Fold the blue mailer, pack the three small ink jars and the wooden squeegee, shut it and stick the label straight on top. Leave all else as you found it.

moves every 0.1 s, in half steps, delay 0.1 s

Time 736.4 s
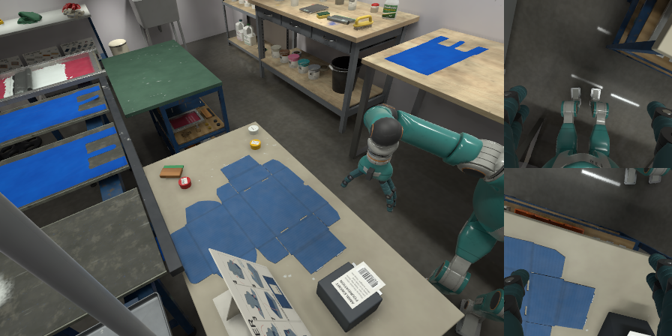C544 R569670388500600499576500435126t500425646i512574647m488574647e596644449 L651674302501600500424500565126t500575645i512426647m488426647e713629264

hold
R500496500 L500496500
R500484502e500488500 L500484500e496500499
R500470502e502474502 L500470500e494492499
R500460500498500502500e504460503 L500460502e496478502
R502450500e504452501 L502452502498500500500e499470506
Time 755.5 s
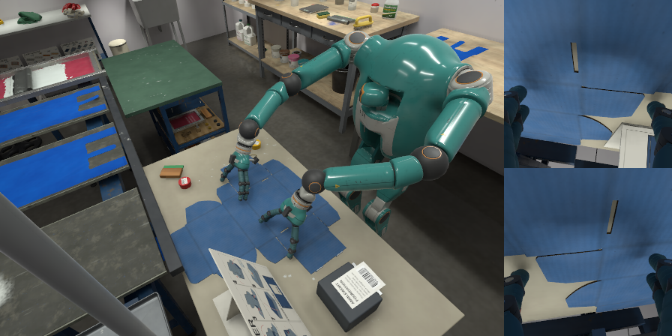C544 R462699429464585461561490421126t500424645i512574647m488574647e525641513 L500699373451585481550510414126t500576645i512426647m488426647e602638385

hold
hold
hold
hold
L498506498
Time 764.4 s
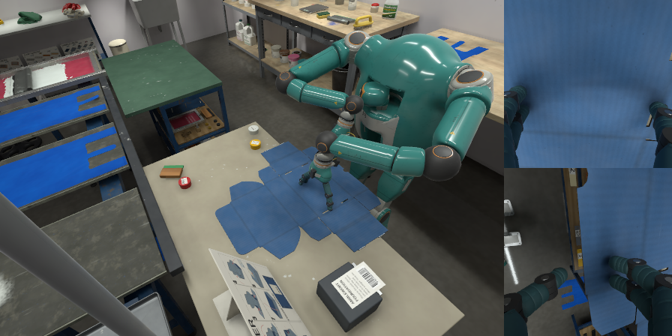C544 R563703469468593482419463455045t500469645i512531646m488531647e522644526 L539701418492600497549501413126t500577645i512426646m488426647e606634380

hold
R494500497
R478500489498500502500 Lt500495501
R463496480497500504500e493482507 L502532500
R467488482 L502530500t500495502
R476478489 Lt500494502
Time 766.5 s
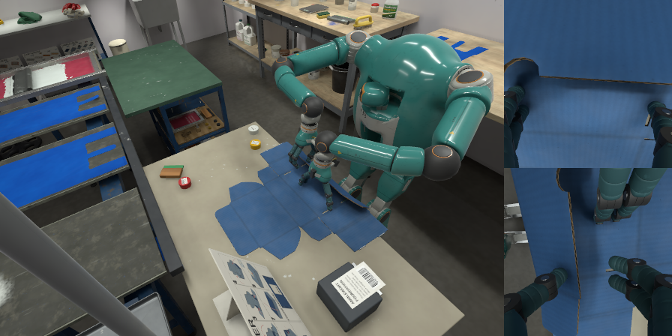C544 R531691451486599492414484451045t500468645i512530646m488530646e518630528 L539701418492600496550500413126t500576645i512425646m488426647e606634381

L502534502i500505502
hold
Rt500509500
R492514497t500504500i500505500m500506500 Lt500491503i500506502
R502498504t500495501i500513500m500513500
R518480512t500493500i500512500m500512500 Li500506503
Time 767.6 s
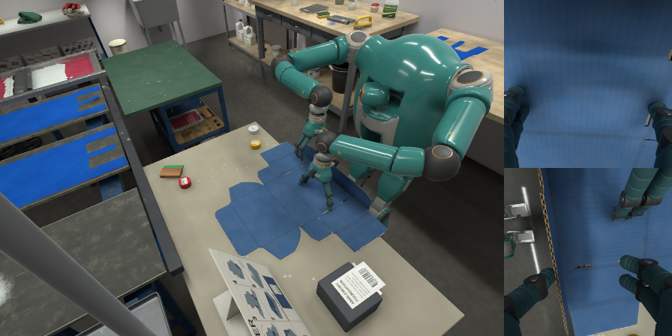C544 R539682456485598491414482452071t500454646i512543646m488543646e517627531 L539701418492600496550501413126t500576645i512425646m488426647e606634380

R500458534500502498500 Lt500490504
R479468527495514489500t500501500 Li500508503
R458484517489530477500t500502500 Lt500489504
R443494511484538472500 Lt500489504
R435496510482542470500 L504530501i500508503
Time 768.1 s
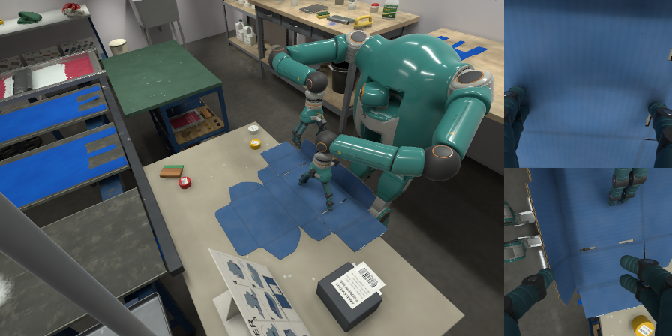C544 R535674463494599487406490466071t500455646i512543646m488543646e516625544 L539701418492600497550501413126t500576645i512425646m488426647e606634381

R433498508482544468500 L504514501
R435496508482544468500e505510556 L504498501i500509503
R437496510482544470500 L511492507496502502500t500490504
R439496512480544470500 L522492513495500507500t500493503
R439498512480544470500 L541496521493500511500t500504499i500498499
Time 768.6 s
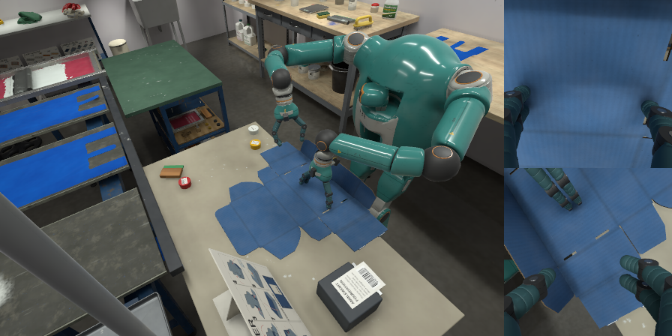C544 R518673465514594468402517507070t500455646i512543646m488543646e517629560 L540699419491599495549500413120t500566649i512432649m488426647e607633379

R439498512482544470500 L558496529492500513500t500508497i500494498
R439500510482544470500 L563498532492500515500t500509497
R438504506482544470500 L556498531494500513500i500496499
R435514494482544468500 L539502521495500509500t500503499i500498499
R433522480482544468500 L522510513
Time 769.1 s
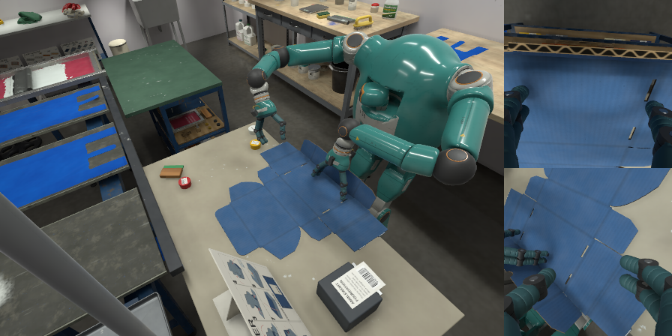C544 R503672466521582447419545538070t500456646i512543646m488543646e519633567 L554697426479597488549500413126t500574646i512427647m488426647e613633375

R432526472482544470500 L511522505500500500500
R432524470482544470500 L506526501500500500500
R432524472480544470500 L502524502
R432526474480544470500 L502520502
R430526473482544470500 L502520502
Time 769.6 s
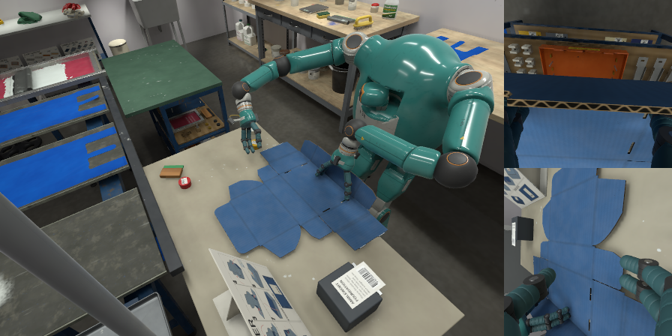C544 R484676459517565426457573554070t500456646i512543646m488543646e520643562 L557701427476596487550500413126t500575646i512426646m488426647e614636375

R434524472482544472500 L500518502
R444528473485538476500 L500516500t500499500
R457536475485530480500
R479546474489518489500e507528477 Lt500498500
R498550480494508497500
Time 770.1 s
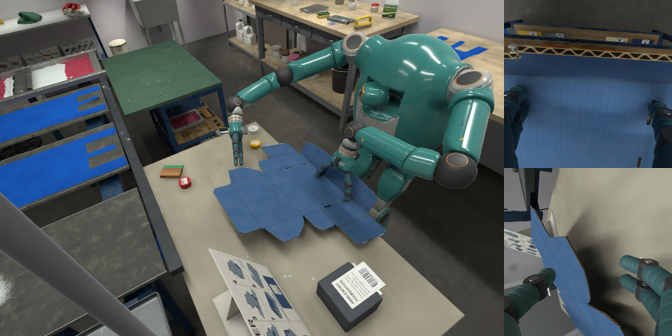C544 R467685450501549413500587549070t500456646i512543646m488543646e522653551 L557702428476596487550501413126t500577645i512426646m488426646e614637375

R503532490496502500500 Lt500497501
R501512496
Lm500501501
Lt500496502
hold
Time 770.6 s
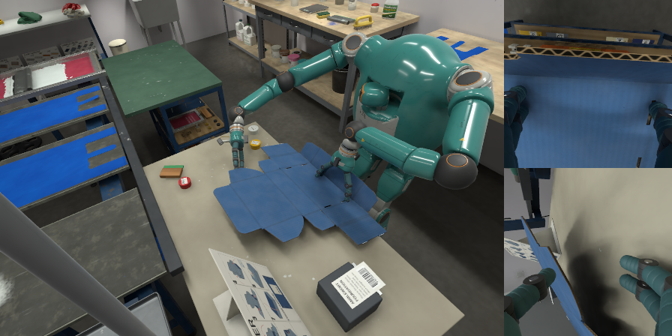C544 R468690448500546411500589546070t500456646i512543646m488543646e523655550 L557702427476596487550501413126t500576644i512426646m488425646e614637375

L500516500
Lt500496502i500500501
R496502499 Lm500502501
hold
R498502498 Lt500496502
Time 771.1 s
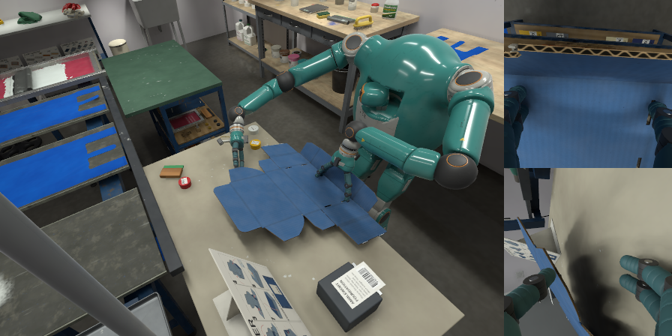C544 R468690448500547412500588547070t500456646i512543646m488543646e523655550 L557702427476596487550501413126t500576645i512426647m488425647e614637375

Lt500495502
hold
R502498500497498504500
R510492499492492515500 Li500500499m500503500
R512492497490490519500
R511494493492492515500
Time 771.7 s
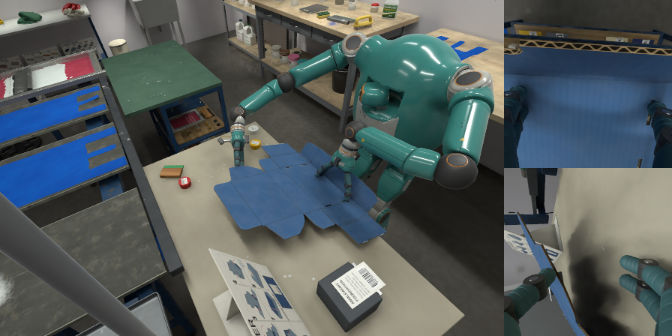C544 R469689447500543410492590543070t500456646i512543646m488543646e523657551 L557702428476596487550501413126t500576645i512426647m488425646e614637375

R516498480493494511500 Lt500495502
R524502463493494507500 Lm500504502
R526504452491492507500
R528504450491492507500 Lt500494502
R528504452491494507500
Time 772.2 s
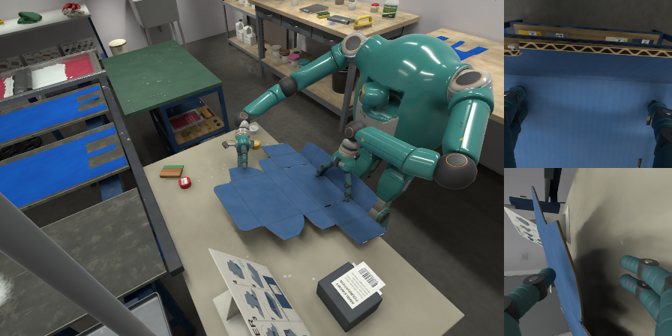C544 R476688437503535406480592533070t500456646i512543646m488543646e526662547 L557702428476596487550501413126t500576645i512426646m488425646e614637375

R527504454493494507500 Li500501500m500504502
R518504467495496505500 L500510500
R506502485496498502500 L500504500m500505503
L498498500i500501501
R500500500 L498492500500500498500t500495502
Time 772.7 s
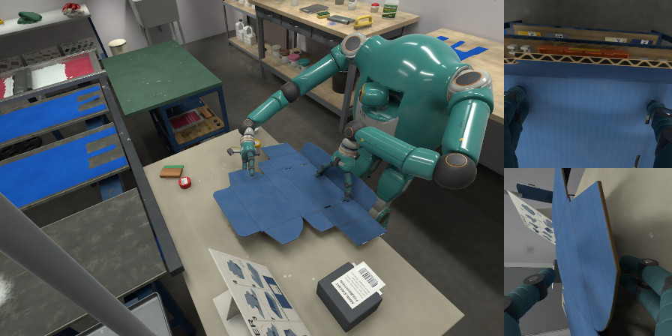C544 R481688431505530405476593528070t500456646i512543646m488543646e528665542 L557701428477596487550500413126t500574646i512425646m488426647e614636375

L494486499
L487480496t500498501m500499499
L483478492t500503499m500497498e492478501
L479480491t500504498e492478503
L465486490500502500500t500504498
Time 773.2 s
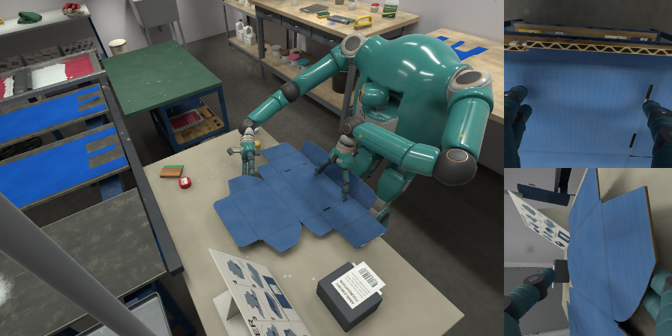C544 R481688431505530405476593528070t500456646i512543646m488543646e528665542 L553696426477596487550500413126t500573646i512426647m488427647e612632375

L444492489498504500500
L432500486498506498500m500499500
L424500485498506498500
L428498487500506500500
L444498491500504500500
